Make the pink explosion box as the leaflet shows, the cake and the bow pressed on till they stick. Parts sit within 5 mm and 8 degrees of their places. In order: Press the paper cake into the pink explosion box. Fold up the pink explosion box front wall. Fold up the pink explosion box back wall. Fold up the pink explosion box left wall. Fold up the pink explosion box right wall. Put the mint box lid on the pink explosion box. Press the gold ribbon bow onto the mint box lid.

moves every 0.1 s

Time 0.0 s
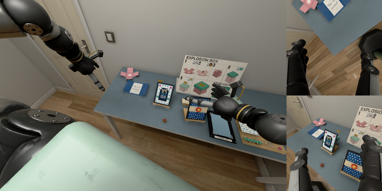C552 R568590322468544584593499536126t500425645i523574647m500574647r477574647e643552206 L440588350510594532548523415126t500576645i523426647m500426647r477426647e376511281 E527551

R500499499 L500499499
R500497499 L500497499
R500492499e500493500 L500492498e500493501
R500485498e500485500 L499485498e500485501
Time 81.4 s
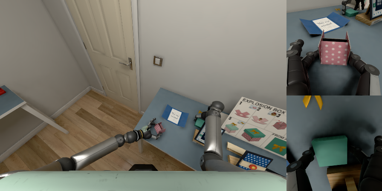C551 R620695338504600497584496446072t500447645i523593637m500536646r477594636e577634261 L528691327584537539540505409058t500539645i523422645m500463646r477415643e413632255 E500550

Rt500514499i500493504m500488498r500493504
R500498498i500493504m500486498r500493504
R500495499i500493504r500493504
R500490500i500493504m500486498r500493504
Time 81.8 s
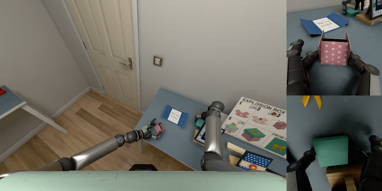C551 R620695338504600497584495446069t500450645i523584642m500537646r477586641e577634260 L528691327584537539541505409058t500539645i523422645m500463646r477415643e413632254 E500550

R499483499i500494503r500493504
R497478502502501499500
R494474507505503499500
R487472514509503499500
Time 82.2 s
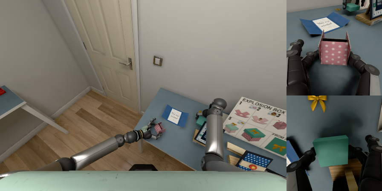C551 R619686340505600501583496444069t500450645i523579645m500537646r477579645e577634259 L528691327584537540541505409058t500539645i523422645m500463646r477415643e413632254 E500550

R479471522513503497500
R469472525515503497500
R463476522515503498500
R458479518513503498500
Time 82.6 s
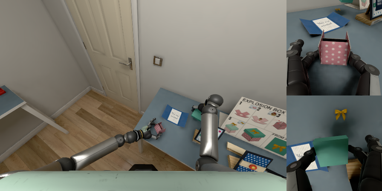C551 R607675350509597521580506440069t500450645i523578645m500537646r477579645e570636257 L528691327584537539541505409058t500539645i523422645m500463646r477415643e413632254 E500550

R454482513511504499500
R451486506508506501500
R450489500505507502500e503502486
R450491495502507503500
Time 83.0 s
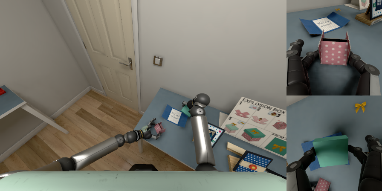C551 R586668354511594532575514435069t500450645i523578645m500537646r477579645e570637250 L528691327584537539540505409058t500539645i523422645m500463646r477415643e413632254 E500550

R451494490499507503500
R451496486496508504500
R453499482494508505500
R454500479492509505500
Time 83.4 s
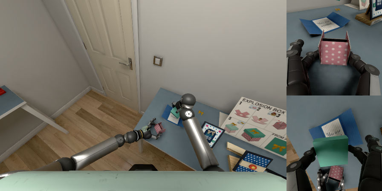C551 R564667348510596527566514426069t500450645i523578645m500537646r477579645e577636250 L528691327584537539540505409058t500539645i523422645m500463646r477415643e413632255 E500550

R454501476491510505500
R457504474489510505500
R458506473488511505500e486502507
R463507474488510505500e483503504
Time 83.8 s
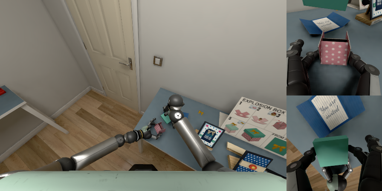C551 R545669336506599510552505415069t500450645i523578645m500537646r477579645e576636253 L528691327584537539540505409058t500539645i523422645m500463646r477415643e413632255 E500550

R470509476489509504500
R477510481491508503500
R485511487494506502500
R492508492497504501500
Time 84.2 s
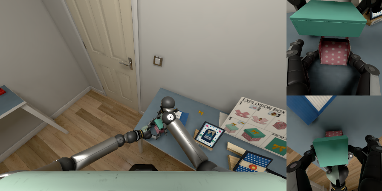C551 R535673328502600496541496409069t500450645i523578645m500537646r477579645e571636253 L528691327584537539540505409058t500539645i523422645m500463646r477415643e414632255 E500550

R497504496
hold
hold
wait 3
R501499499
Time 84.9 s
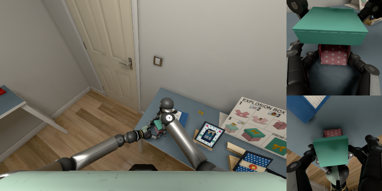C551 R534674327502600495540495408069t500450645i523578645m500537646r477579645e570637253 L528691327584537539540505409058t500539645i523422645m500463646r477415643e414632255 E500550

hold
hold
hold
R503506498499502501500
R506512497498503501500
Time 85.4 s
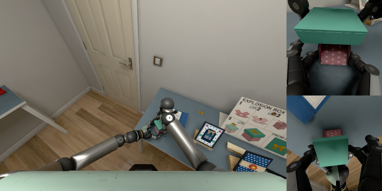C551 R534675327501600495539495408069t500450645i523578645m500537646r477579645e570637252 L528691327584537539540505409058t500539645i523422645m500463646r477415643e414632255 E500550

R504513497 L500501499
R501511498 L500502499
R500510499
R500511499
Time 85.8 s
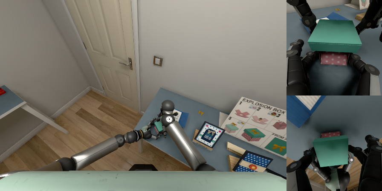C550 R536681326501600494537494407069t500450645i523578645m500537646r477579645e568637251 L528691327584537540541506409058t500539645i523422645m500463646r477415643e414632255 E500550

R500511499
R500510500
R500506499
R500501499
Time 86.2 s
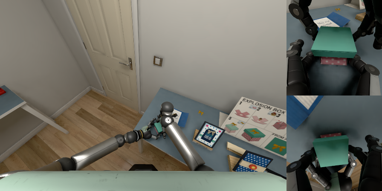C550 R535685326501600494537494407069t500450645i523578645m500538646r477579645e567638249 L528691327584537540541506409058t500539645i523422645m500463646r477415643e414632255 E500550

hold
hold
R500502499
hold
R500502499
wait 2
Lt500485498i500499499m500525496
Lt500497503i500492496m500511502r500495497
Lt500517505i500486492m500490505r500484488
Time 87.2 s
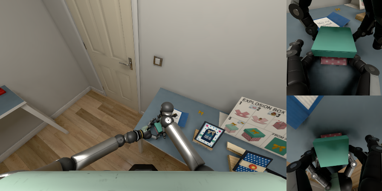C550 R536685327501600494537494407069t500451644i523578645m500538646r477579645e567638250 L528691327584537540541506409059t500539645i523420644m500462647r477415643e414632255 E500550

Lt500531501i500482489m500471501r500480485
Lt500533497i500484489m500466497r500486489
Li500489491m500475496
Lt500512497i500493494
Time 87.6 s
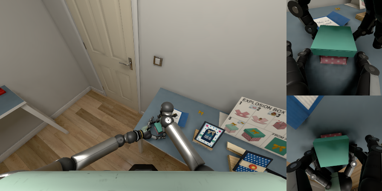C550 R535685327501600494537494407069t500451644i523578645m500538646r477579645e567638249 L528692327584538539541505409121t500570646i523401632m500431648r477400632e414632255 E500550

Li500496497m500495499r500497497
Lt500501500r500497497
Lt500502500
R500501498 L498498499
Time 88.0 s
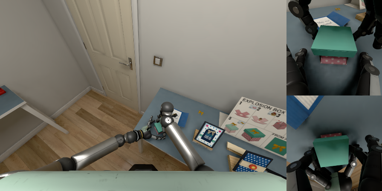C550 R535685327501600494537494407069t500451644i523578645m500538646r477579645e567638249 L528692327584537539541505409126t500575645i523397629m500426647r477400631e414632255 E500550

R500500498 L495497497
R500499498 L489495494
R500498499 L481494490e480493494
L474492487e474491492
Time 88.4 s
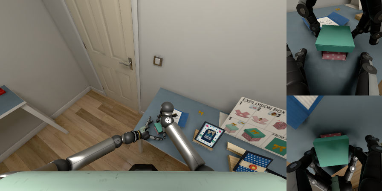C551 R535685326501600494537494407069t500451644i523578645m500538646r477579645e567638249 L523690324584538539541505409126t500576645i523397629m500426647r477400631e408630252 E500550

L470491485e471489488
R500499499 L470491486e473488487
R500500499 L474493487e477489489
L483495491e485492493
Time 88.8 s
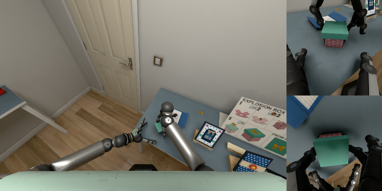C550 R536685326501600494537494407070t500451645i523578645m500538647r477579645e567638249 L511686319584538539541505409126t500576645i523397629m500426647r477400631e397625247 E500550

R501500499 Le494496498
L500499499
hold
hold
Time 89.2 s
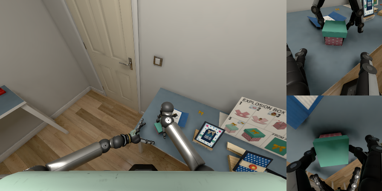C551 R536685326501600494537494407070t500450645i523578645m500538647r477579645e567638249 L509686318584537539540505409126t500576645i523397629m500426647r477400631e395624246 E500550

Rt500508501i500501500m500487498r500500499
Rt500502503i500507496m500499502r500507496
Rt500486503i500514492m500514503r500514492
Rt500477501i500517490m500531501r500519488
Rt500480499i500516489m500528499r500513491
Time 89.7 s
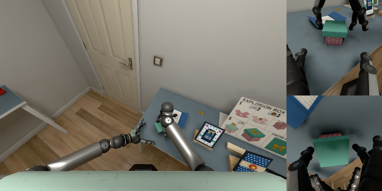C551 R536685326501600494537494407107t500435648i523595636m500560650r477594636e567638249 L509686318584537539540505409126t500576645i523397629m500426647r477400631e395624246 E500550

R500500499i500511491m500518497r500511492
Ri500505496m500510498r500507495
Rt500497499i500503498
Rt500497499i500504496m500503499
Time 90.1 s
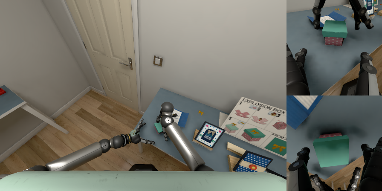C551 R536685326501600494537494407126t500428646i523600631m500574647r477602630e567638249 L509686318584537539540505409126t500576645i523397629m500426647r477400631e395624246 E500550

Rt500496499
R500497499t500504499m500496499 L498496499499499501500
R500493499t500508500i500503497m500493500 L493490500498497503500
R501487499t500511500m500491500 L487485500496495505500
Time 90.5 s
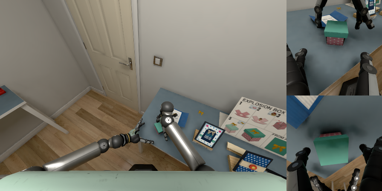C551 R535683326501600494537494407118t500432646i523599632m500568647r477601630e568638249 L507683318582541541543504410126t500576645i523397629m500426647r477400631e393623246 E500550

R501480499t500510499m500490500 L480483501495494506500
R507482503500499498500t500508500m500490500 L474483501495494506500
R518492510499497494500t500506500m500490500 L471483501495494507500
R530499517499494490500t500505500m500490500 L469484501495494507500
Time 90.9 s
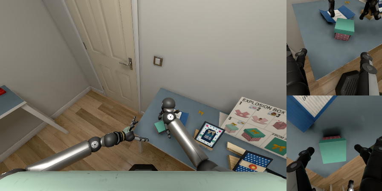C550 R541678330508599493540491409096t500441646i523599632m500556647r477601630e572636254 L495676319573552544551501414126t500576645i523397629m500426647r477400631e385617244 E500550

R540502521499492489500t500506500m500489500 L467486502495493506500
R546502523499492489500t500507499m500489498 L466487501495493506500e477477499
R548502523499492490500t500507499m500489493 L466487501496493505500r500497497e478475500
R548503523499493492500t500508499m500489489 L465488501497493505500
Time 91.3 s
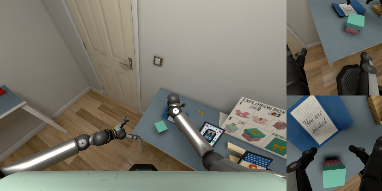C551 R561679340524597493549482415074t500449645i523599632m500541642r477601630e580633262 L479671319563561548560500420126t500576645i523397629m500426647r477400631e375607242 E500550

R548504521499493494500t500508498m500490486 L466489500497493505500
R549504520500493495500t500509495m500496493 L465490500497492504500
R549504520500494496500t500509492m500496495 L465490501497492503500
R549504520500494498500t500509489 L465490500498492503500
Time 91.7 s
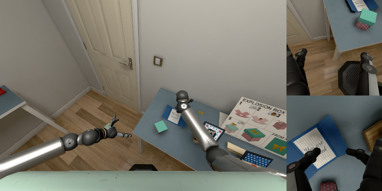C551 R583681350531595495556477420055t500460639i523599632m500532632r477601630e584630266 L464667319554567551569500428126t500576645i523397629m500426647r477400631e367595240 E500550

R550505519500494500500t500507490 L465490500498492503500
R551506518500494502500t500503494 L465492499498492503500
R551506517501494504500t500501497 L465492500499492502500
R551507515501495506500t500501497 L466493499499492501500
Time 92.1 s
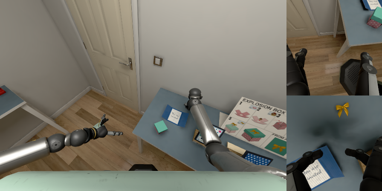C551 R605684358527596497564480425048t500465630i523599632m500531631r477601630e584628270 L448663319545570555577500437126t500576645i523397629m500426647r477400631e360582238 E500550

R552507515502495507500t500501501m500498499 L469493499499492501500
R548508513502495508500t500502502i500502498m500494498r500499500 L473495499499492501500
R544509510502495510500t500501500i500504497m500500501r500501499 L476496499500492500500
R535508508502495509500i500502498m500502501r500503497 L481497498500494500500
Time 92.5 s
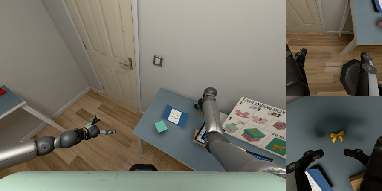C551 R625689364513599500571491430044t500467630i523600632m500529630r477599632e584623279 L436662319538571559584499446126t500576645i523397629m500426647r477400631e357570237 E500550

R525507505502496507500i500504496r500504496 L485498498500495500500
R515504502502497504500 L490499498500496500500
R506501500i500502498r500503498 L495499499
Rr500502498 L499499499
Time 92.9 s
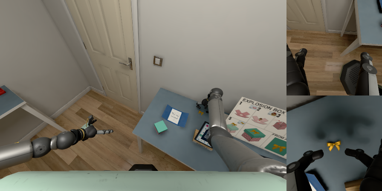C551 R630690366508600502574496433046t500467629i523602629m500531631r477601631e586619284 L432661319536571561587499450126t500576645i523397629m500426647r477400631e356566237 E500550

Rr500503497
hold
R500504499500501500500
R502512499500502501500
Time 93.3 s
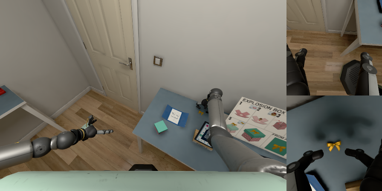C551 R630692366508600502573496432046t500467629i523602629m500531631r477603629e586619284 L432661319536571561586499450126t500576645i523397629m500426647r477400631e356566237 E500550

R503516500500503501500
R502516500e505494505
R501515499e505495504
R501513499e503493505
